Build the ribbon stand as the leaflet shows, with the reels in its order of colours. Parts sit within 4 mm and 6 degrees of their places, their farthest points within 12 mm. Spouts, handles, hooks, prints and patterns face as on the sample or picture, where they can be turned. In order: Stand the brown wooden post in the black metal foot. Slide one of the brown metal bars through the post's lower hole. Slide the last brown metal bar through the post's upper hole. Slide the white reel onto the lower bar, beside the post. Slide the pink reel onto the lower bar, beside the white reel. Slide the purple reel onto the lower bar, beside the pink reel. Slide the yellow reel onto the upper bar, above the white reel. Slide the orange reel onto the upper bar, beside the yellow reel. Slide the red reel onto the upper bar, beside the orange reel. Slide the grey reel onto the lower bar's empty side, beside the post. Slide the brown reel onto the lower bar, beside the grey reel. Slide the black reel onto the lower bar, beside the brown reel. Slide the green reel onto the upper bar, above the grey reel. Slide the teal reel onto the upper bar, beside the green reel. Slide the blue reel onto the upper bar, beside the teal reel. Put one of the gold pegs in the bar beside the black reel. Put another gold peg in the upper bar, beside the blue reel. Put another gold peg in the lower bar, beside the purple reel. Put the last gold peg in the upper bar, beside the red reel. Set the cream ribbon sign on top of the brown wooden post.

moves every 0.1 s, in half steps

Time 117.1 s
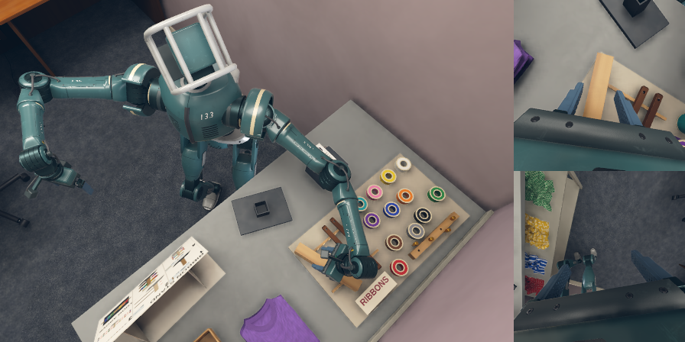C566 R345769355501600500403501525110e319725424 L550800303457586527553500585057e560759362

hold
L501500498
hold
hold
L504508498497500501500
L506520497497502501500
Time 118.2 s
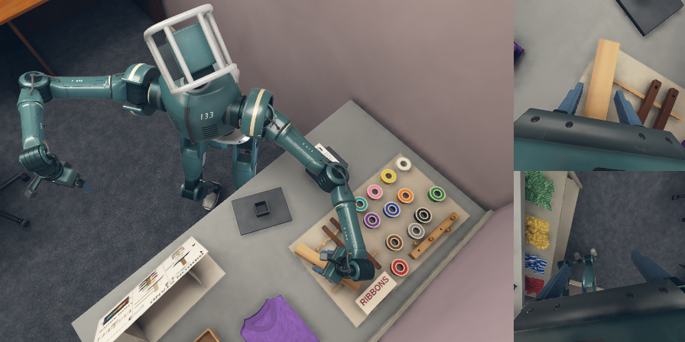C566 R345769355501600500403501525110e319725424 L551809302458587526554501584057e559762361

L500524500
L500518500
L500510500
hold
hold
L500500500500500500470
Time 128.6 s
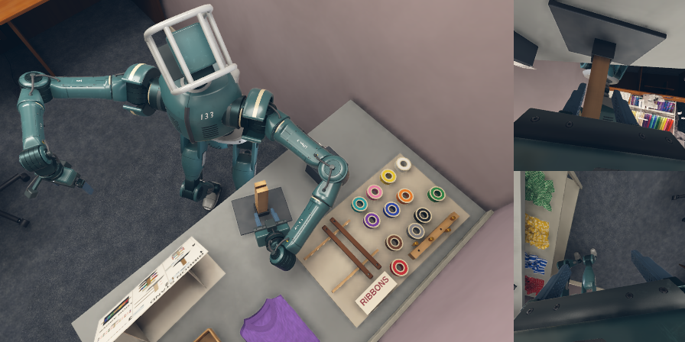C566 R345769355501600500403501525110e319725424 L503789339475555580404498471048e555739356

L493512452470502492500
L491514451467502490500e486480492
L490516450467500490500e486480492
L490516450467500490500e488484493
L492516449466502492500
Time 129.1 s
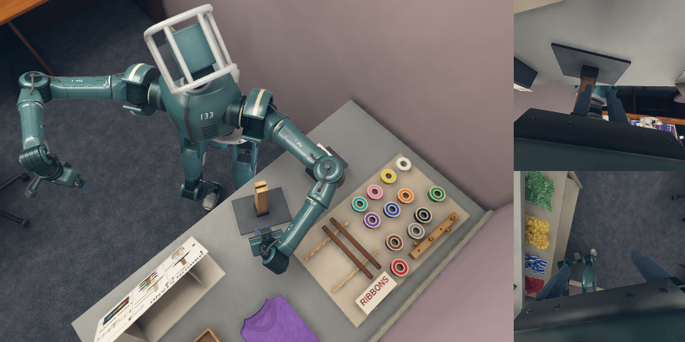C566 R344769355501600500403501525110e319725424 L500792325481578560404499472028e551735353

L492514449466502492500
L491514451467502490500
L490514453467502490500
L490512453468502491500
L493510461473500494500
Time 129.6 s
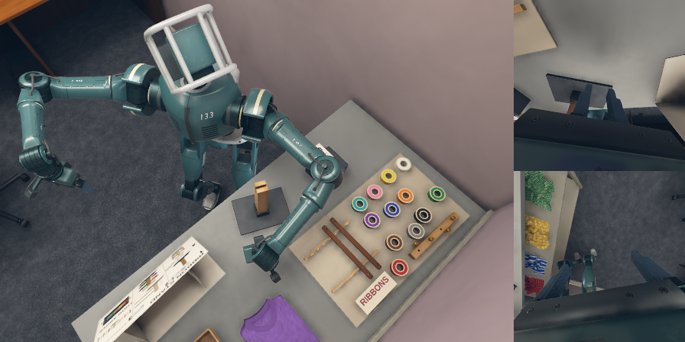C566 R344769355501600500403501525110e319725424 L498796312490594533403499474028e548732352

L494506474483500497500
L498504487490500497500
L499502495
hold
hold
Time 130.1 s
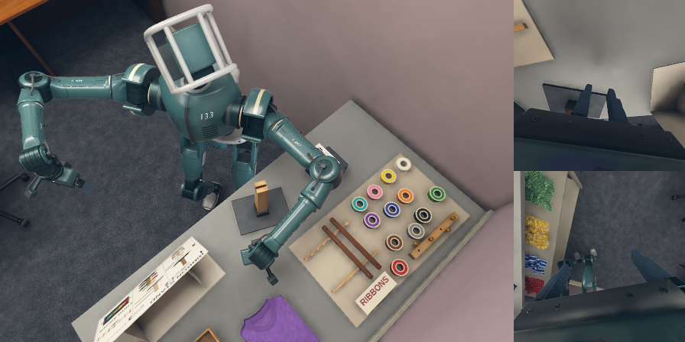C566 R344769355501600500403501525110e319725424 L497797308492597525403499474028e548731351

hold
B499500504
B497502514
B494504530
B491506545
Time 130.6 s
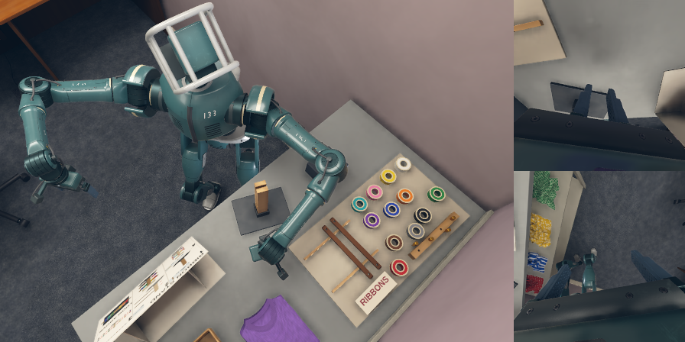C566 R351769350501600500402501519110e321725419 L506797313491597524405499468028e553731357

B488507557
L502500501 B487508564
B486508569
B486508570
B486508566
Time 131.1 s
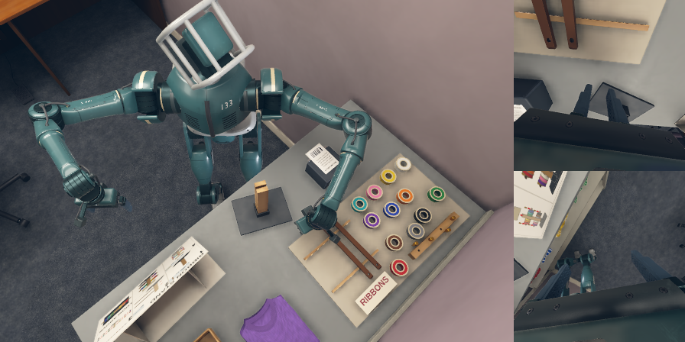C566 R382769334501600500400501494110e335725394 L542797337485597521416499446028e575731390

B488507560
B490506549
B493504536
B496503521
hold
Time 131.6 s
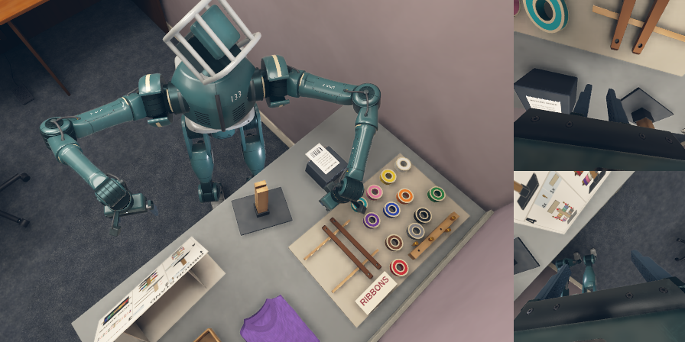C566 R401768330501600500402501480110e347725380 L559797355482597519425499434028e585731416

hold
hold
hold
hold
hold
hold
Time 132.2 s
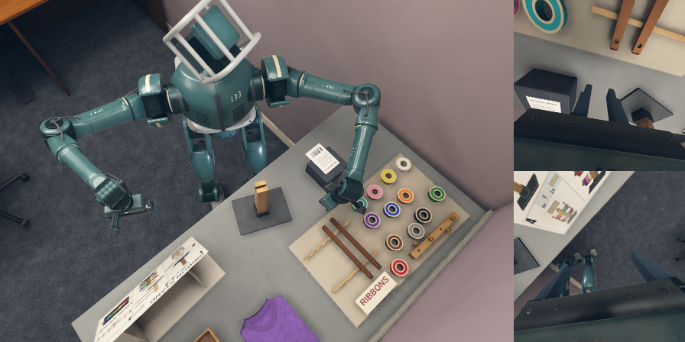C566 R401769329501600500402501480110e347725380 L558797355482597519424499434028e585731416

L501500494498500497500
L502502489494500494500
L505506479489500491500
L510508472484500487500
L512508461481502482500
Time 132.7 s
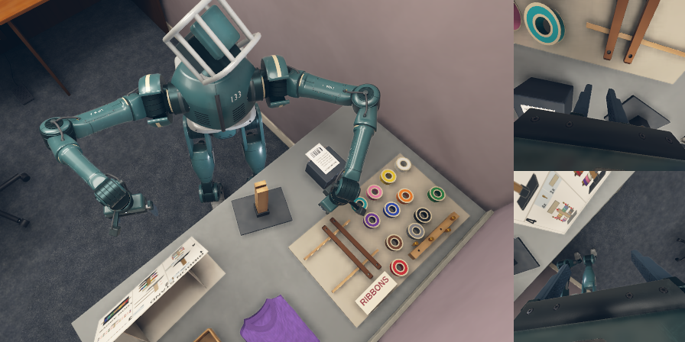C566 R401769330501600500402501480110e347725380 L560799349491599510424499435028e584731415

L515510454477502480500
L515512451474500476500
L515510451474500476500
L515508451473502477500
L515508451473502477500
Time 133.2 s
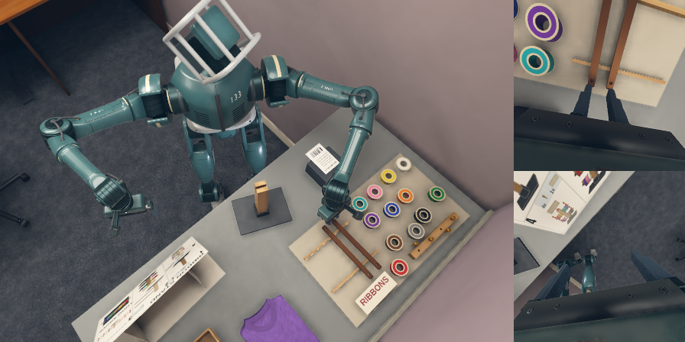C566 R401769330501600500402501480110e347725380 L564801336512598486424500435028e583730412

L513508451474502476500
L511508452476502478500e493512483
L513508455477502480500
L514506459478500481500
L509502470481500486500
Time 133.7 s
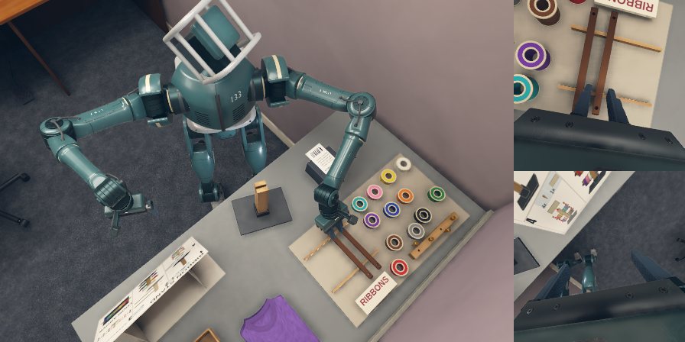C566 R401769330501600500402501480110e347725380 L567803324530589465423501436028e580732408

L503502483489500491500
L502502492
hold
hold
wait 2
L499510503498500501500
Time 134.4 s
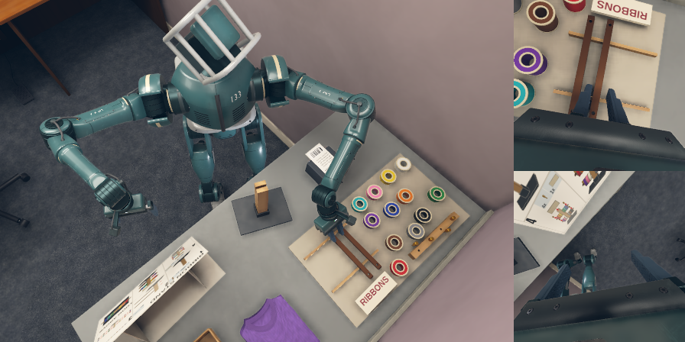C566 R401769330501600500402501480110e347725380 L568804322533587463423501436028e580732407

L498520504
L498528504500498500500
L497530502500498500500
L498530501e502524496
L500526500e504526499
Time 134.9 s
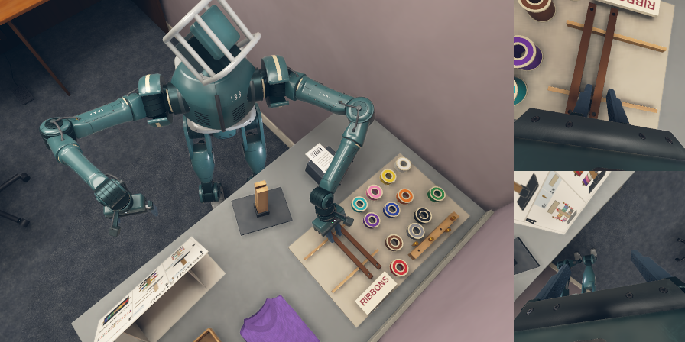C566 R401769330501600500402501480110e347725380 L567811323533587462424500435028e580736406

L500520500
L500512500
hold
hold
L500500500501500502481
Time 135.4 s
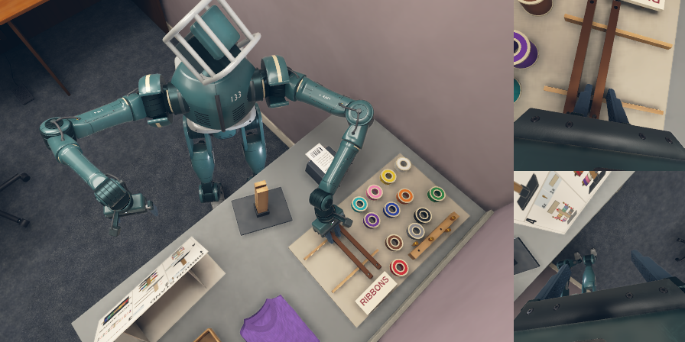C566 R401769330501600500402501480110e347725380 L567814323533587462424500435028e580738406

hold
hold
hold
hold
hold
L500488500
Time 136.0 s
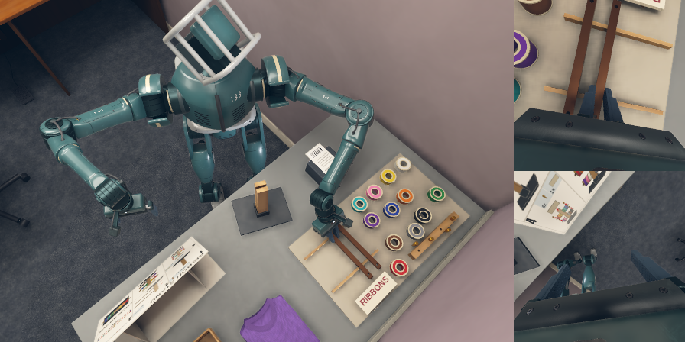C566 R401769330501600500402501480110e347725380 L567814323532587463424500435016e580738406

L500474500
L498458501499502498500
L498450504499506498500
L495458511500518500500
L495474518500528500500
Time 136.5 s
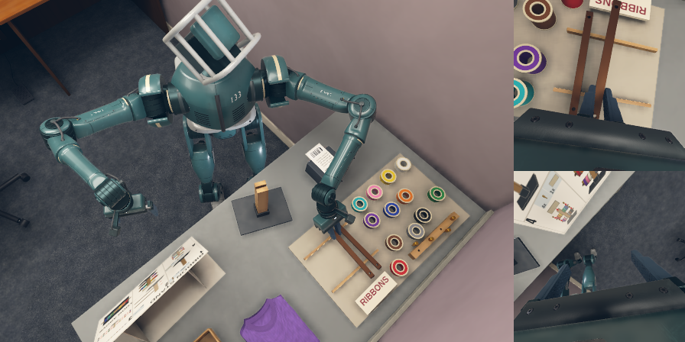C566 R401769329501600500402501480110e347725380 L567804324530587461420500440016e582735410

L493486522500532500500
L490490524500536500500
L491492526498536501500
L491492526498536501500
L491492526500536500500e516500542
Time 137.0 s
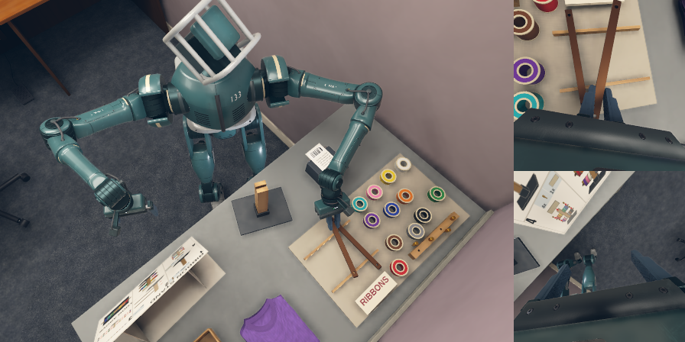C566 R401769330501600500402501480110e347725380 L564801331515587452405500470016e589736422

L491490526500536500500
L491490526500536500500
L489492527499536498500
L491490526499538498500
L492490527500538500500
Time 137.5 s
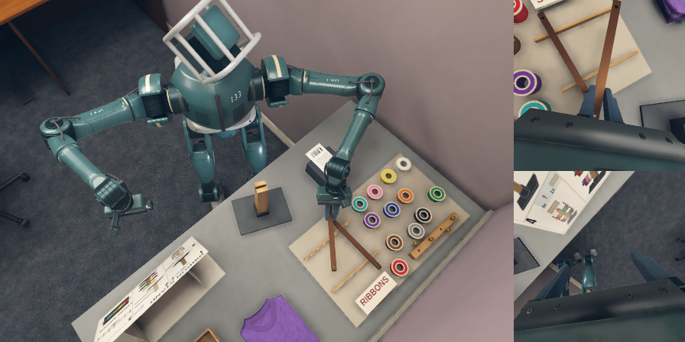C566 R401769330501600500402501480110e347725380 L562798338498587450400500505016e592738433

L490492528500536500500
L490492528500536500500
L490492528500536500500
L490492528500536500500
L490492528500536500500
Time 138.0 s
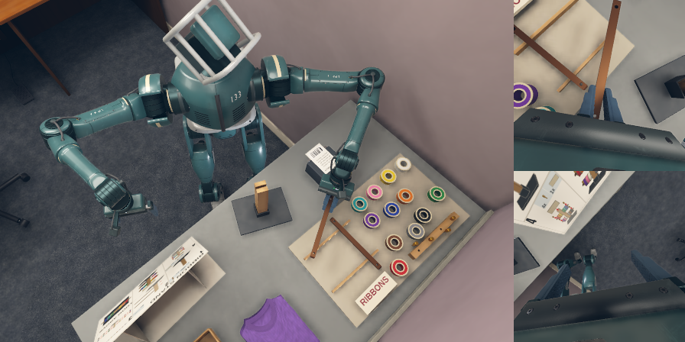C566 R401769330501600500402501480110e347725380 L559796346481587454408500538016e594741441

L492492527500536500500
L490492528500538500500
L491492530500536500500
L493492529500534500500
L493492526500532500500
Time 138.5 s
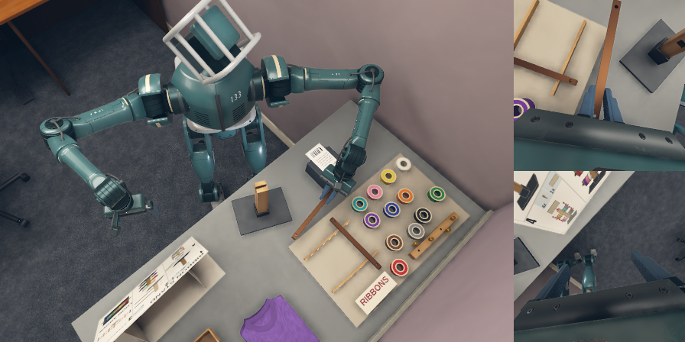C566 R401769330501600500402501480110e347725380 L556794354466587463426500567016e594743446

L493494519500524500500
L496496512500514500500
L499498506500508500500
hold
hold
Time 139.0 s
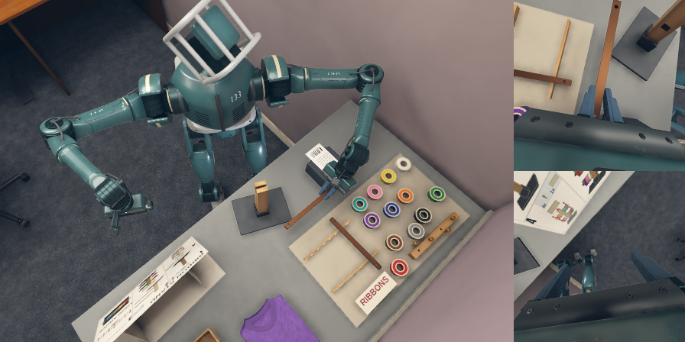C566 R401769329501600500402501480110e347725380 L555793357462587468436500577016e594744447

hold
hold
L498500504498504501500
L497502507498508501500
L496504515501516502500
L495504521501526502500
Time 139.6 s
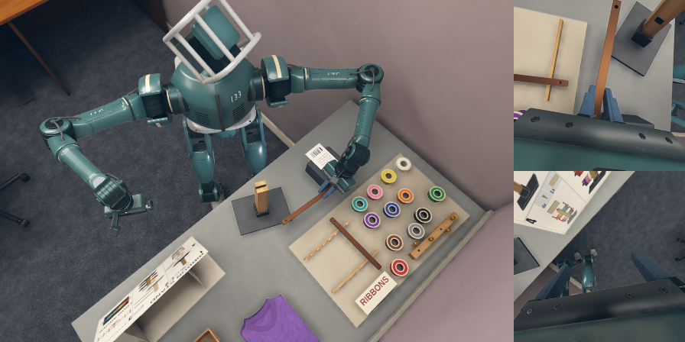C566 R401769330501600500402501480110e347725380 L555794359458586472443500582016e594744447

L492506527500532500500
L491508530500536500500
L488506529500534500500
L488506525501530502500e498490497
L483504514501518502500e499490491
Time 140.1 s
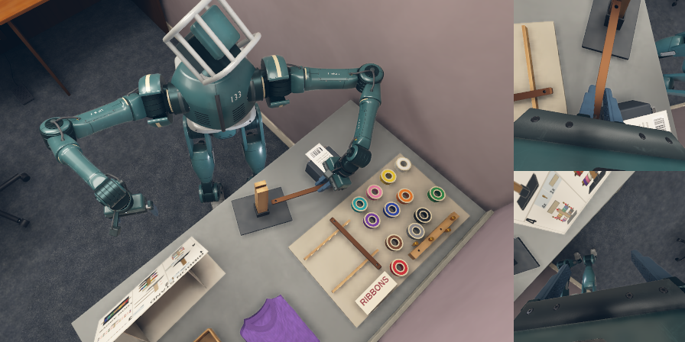C566 R401769330501600500402501480110e347725380 L552796366452586485470500595016e594744447

L484500501500506500500
L487500499500502500500
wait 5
L500500500
hold
hold
hold
hold
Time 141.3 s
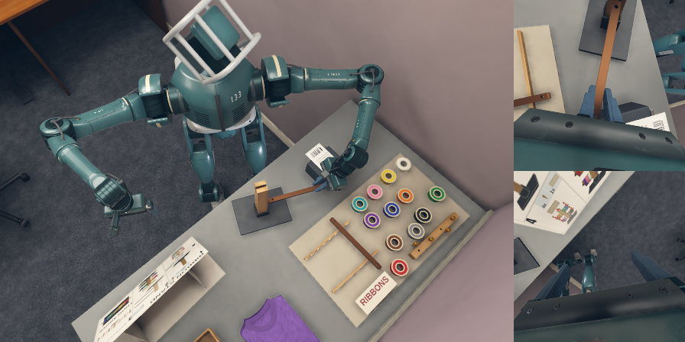C566 R401769329501600500402501480110e347725380 L550796366452586486472500596016e594743446

L497500499501498502500
L494500499
L493500500
L492498498
L491498497
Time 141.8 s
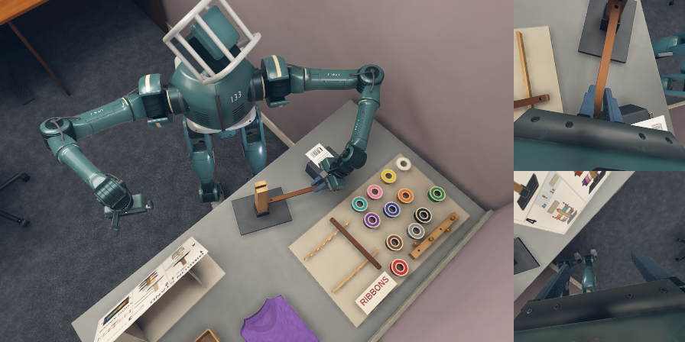C566 R401769330501600500402501480110e347725380 L548796366451586486471499596016e594743445

L491500497
L491500497
L492500498
L492500498
L493498497
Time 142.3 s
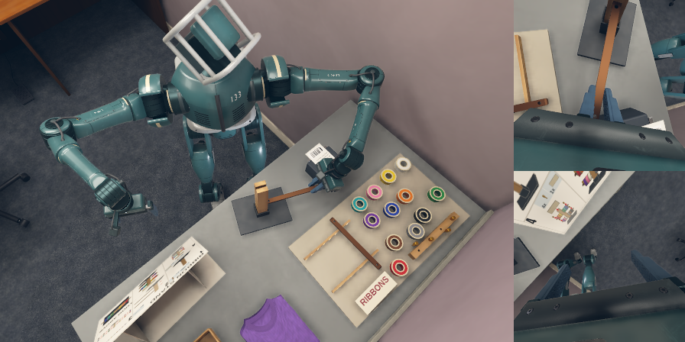C566 R401769330501600500402501480110e347725380 L546796365451586486471499596016e594742444

L496498498
hold
hold
L494500499
L488500496
L479500495
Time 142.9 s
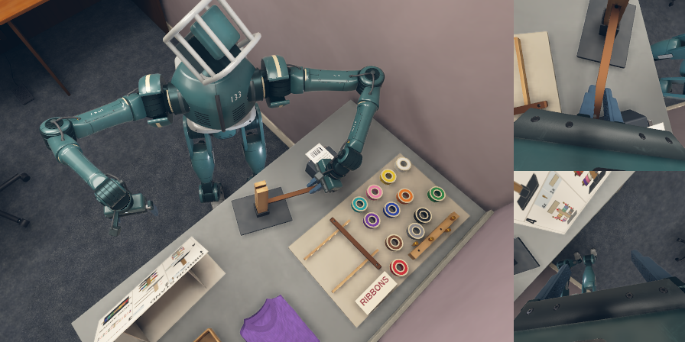C566 R401769330501600500402501480110e347725380 L544796364451586486471499596016e594742443

L476500492
L470498491
L467498491
L463500488
L459500486
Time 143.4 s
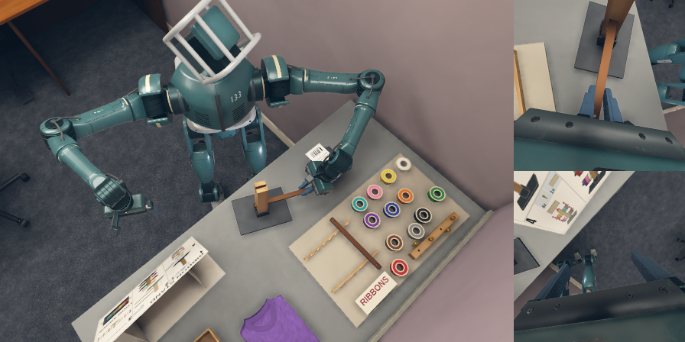C566 R401769330501600500402501480110e347725380 L536796362451586486471499596016e593740437

L455498487
L452498486
L451500485
L452500486e487482463
L455498487
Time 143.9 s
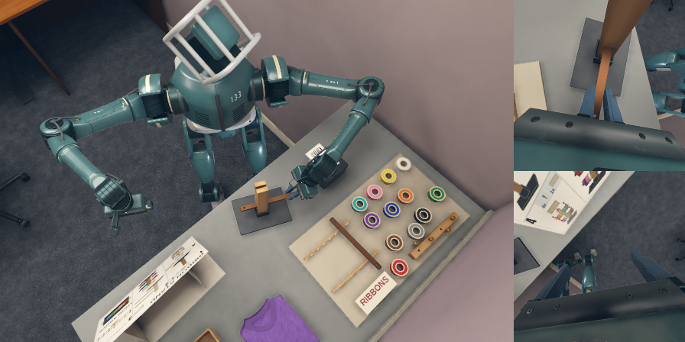C566 R401769329501600500402501480110e347725380 L523796358451586486471499596016e590737427

L459498486498500501500
L467500491
L477500494
L485498496
L493498497
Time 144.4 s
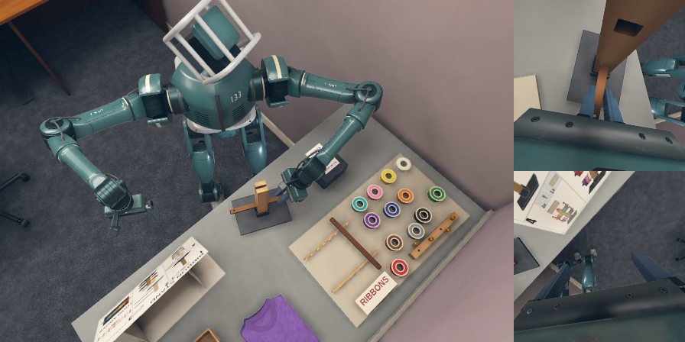C566 R401769330501600500402501480110e347725380 L515796356451586486471499596016e588735421

L497498499
hold
L500500500
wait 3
L500500500500500500511
hold
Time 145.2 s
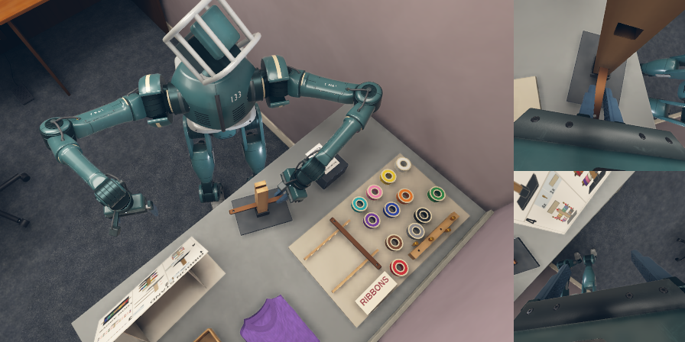C566 R401769330501600500402501480110e347725380 L515796356451586486471499596020e588735420

hold
hold
L501498502
L503494501
L508486502
L512480504
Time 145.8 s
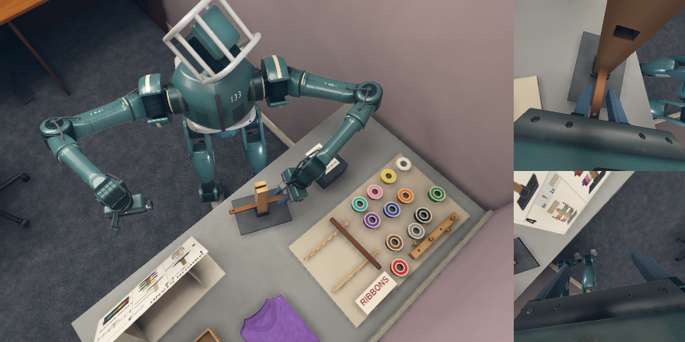C566 R401769329501600500402501480110e347725380 L516795356451586486471499596027e588735421

L517478500499502498500
L527482494499506496500
L539490483499512491500
L553500472496520486500
L563510465495526482500
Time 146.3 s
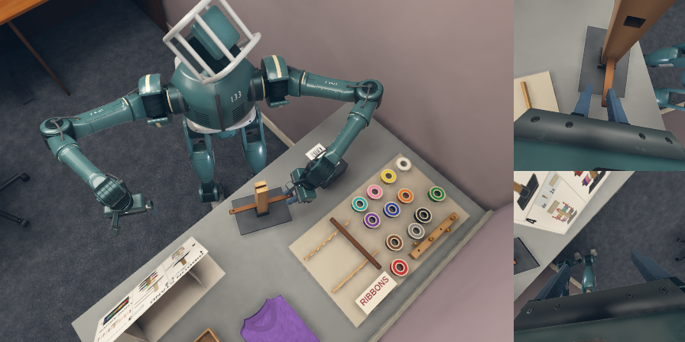C566 R401769330501600500402501480110e347725380 L525791353456589488480503598027e588734422

L570516460494528477500e488492475
L574516455494530477500e485490471
L575516454494530477500
L575518454494530477500
L575516454493532476500
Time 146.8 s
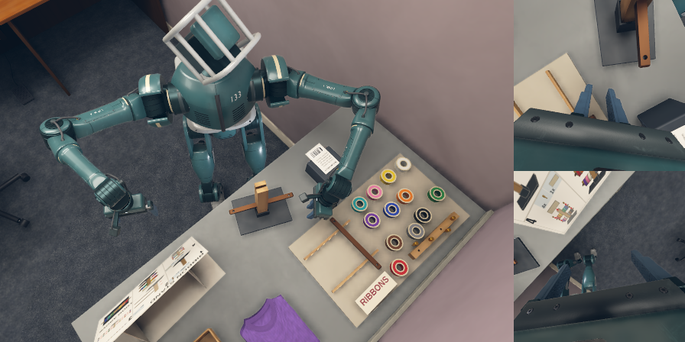C566 R401769330501600500402501480110e347725380 L545795341472596493509509599027e584733414

L572514454493532476500
L574516453492530477500
L576516451493530478500
L575514454494532477500
L574514453493532476500
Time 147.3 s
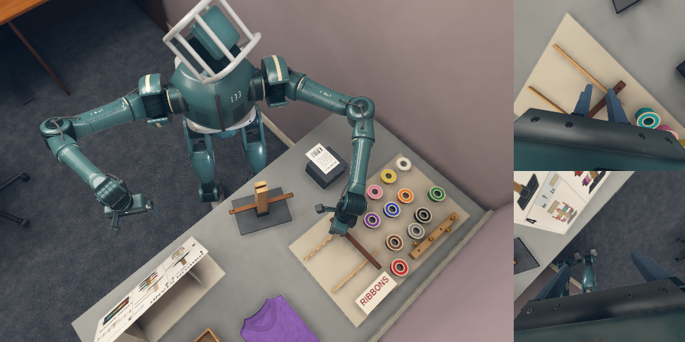C566 R401769330501600500402501480110e347725380 L565800328490599493540510591027e579735405

L573514451492530477500
L573514451492530477500
L574514453493530476500
L574514453494530477500
L570512453493530478500
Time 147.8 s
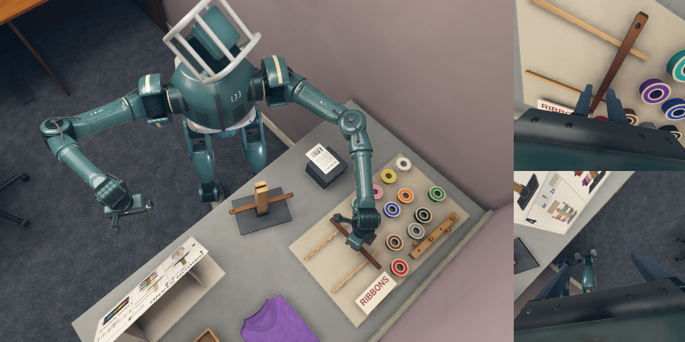C566 R401769330501600500402501480110e347725380 L585804315509599486565505576027e573740396

L557510459493524483500
L539506472496516486500
L520504484497510492500
L510500493
L503500498
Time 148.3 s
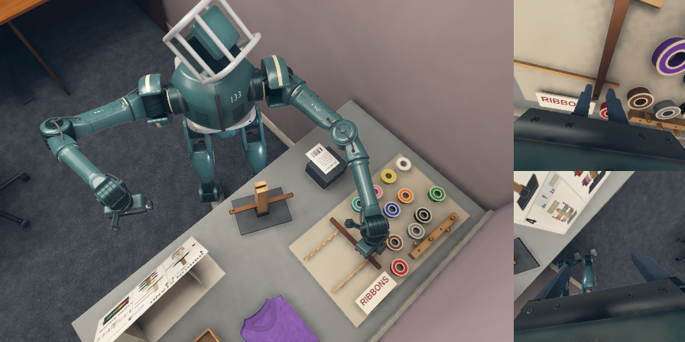C566 R401769330501600500402501480110e347725380 L595805308516597481576500566027e568744391

hold
hold
hold
hold
L500510500
L500520500497500499500
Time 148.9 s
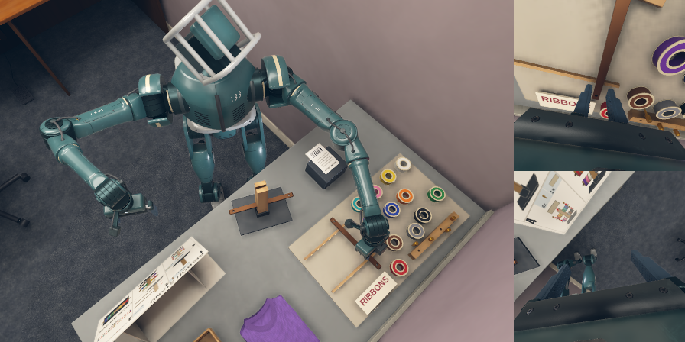C566 R401769330501600500402501480110e347725380 L595806308516597481575500566027e567744390

L500526500
L502526499
L501526497
L499522498
L498514501
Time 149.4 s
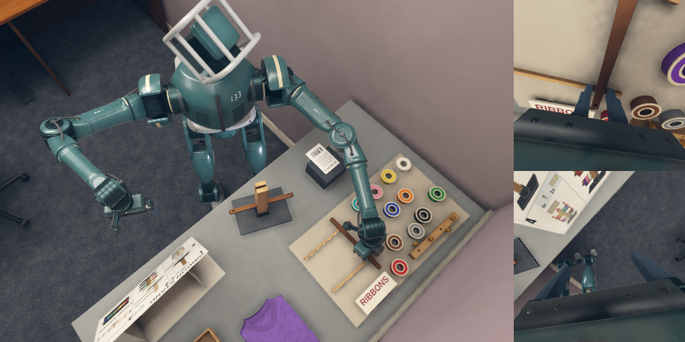C566 R401769329501600500402501480110e347725380 L595813308517597480575501566027e567748390

L500510500
L500506500
hold
hold
L500498500500500500482
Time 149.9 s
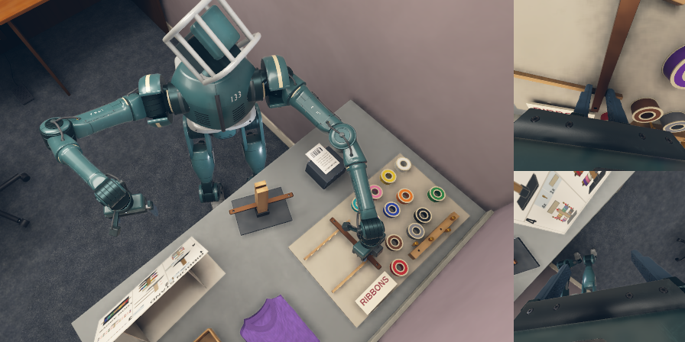C566 R401769330501600500402501480110e347725380 L595814308517597480575501566027e567748390

hold
L500500500
hold
hold
hold
L500488500
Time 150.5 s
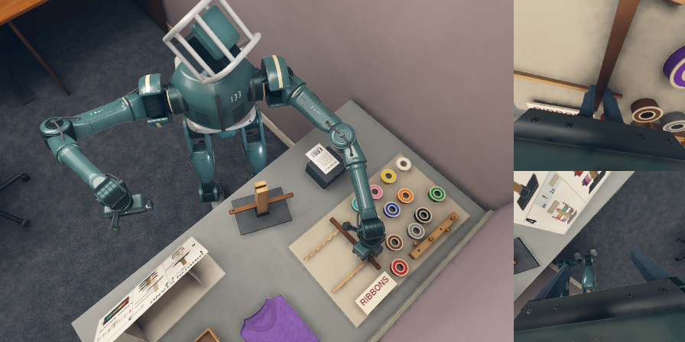C566 R401769330501600500402501480110e347725380 L595814308516597480575501566016e567748390

L500474500500498500500
L497454507500496500500
L490442517500492500500e519452518
L477444534500482500500
L462454552501472502500
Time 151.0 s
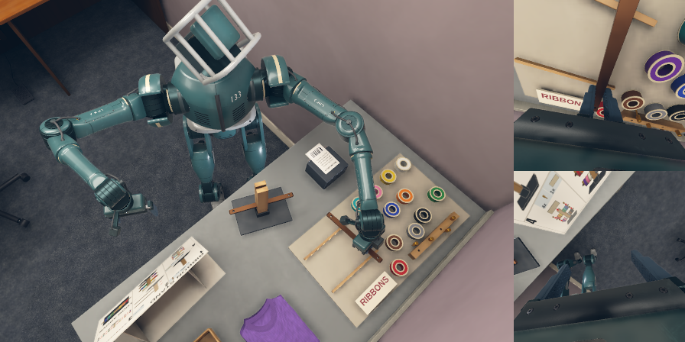C566 R401769329501600500402501480110e347725380 L591801313519596482568500573016e572739395

L456462563501466502500
L454464567501462502500
L452464568501460502500
L452462568501462502500
L451462567501462502500
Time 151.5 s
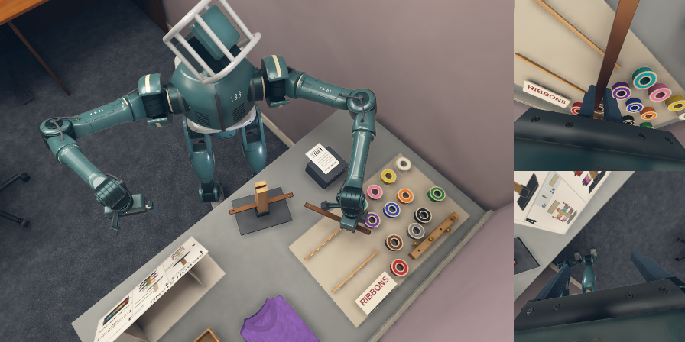C566 R401769329501600500402501480110e347725380 L578791331523597489539501592016e580728409

L451464567503462501500
L452464568502462499500
L452462568500462500500e506472530
L449462568501460502500
L449462568501460502500
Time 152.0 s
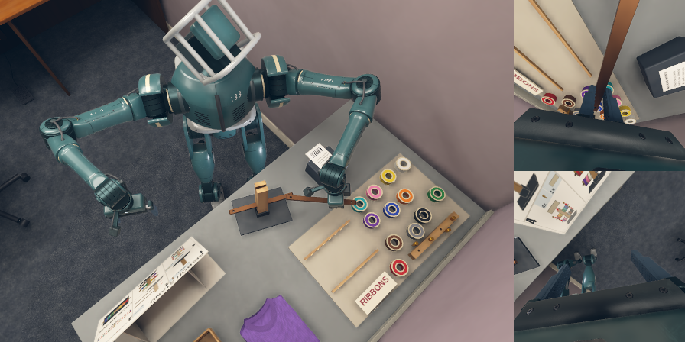C566 R401769330501600500402501480110e347725380 L565781350526597499504500600016e582722417

L449464568501462502500
L450464565501462502500
L449466561501464502500
L454470553501468502500e495478513
L462480530500480500500
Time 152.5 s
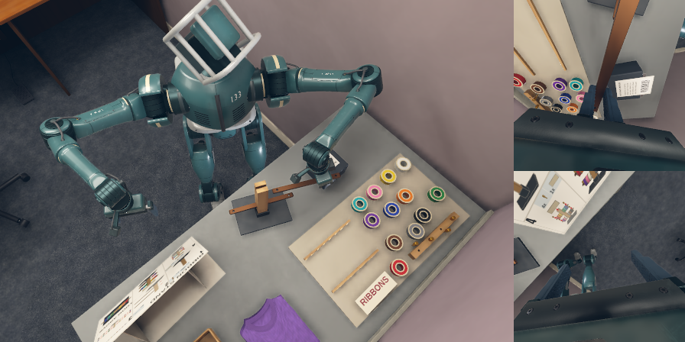C566 R401769330501600500402501480110e347725380 L552773366525597507472500596016e583717423

L474492508
L486498497
hold
hold
L499500498
hold
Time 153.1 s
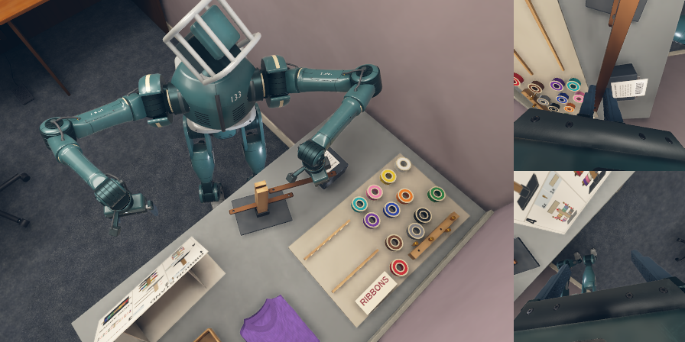C566 R401769330501600500402501480110e347725380 L550773366525597508471500596016e581715421

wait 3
L498498501
L497498499501498502500
L494498499
L494500499
L492500498
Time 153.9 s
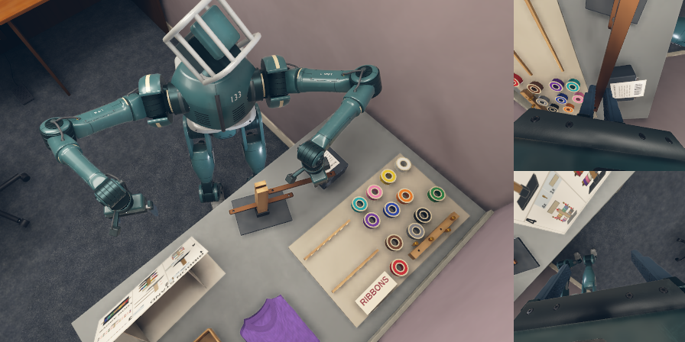C566 R401769329501600500402501480110e347725380 L549772366524597509470499595016e581715421

L491500497
L491500497
L491500497
L492498498
L492498498
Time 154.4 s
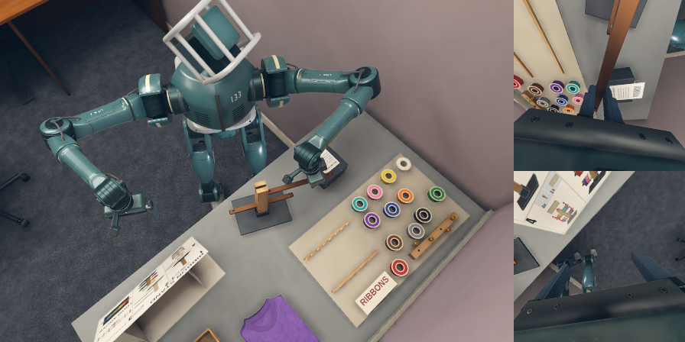C566 R401769329501600500402501480110e347725380 L546772365524597509470499596016e579714419

L494500499
L496500498
L497500499
hold
hold
hold
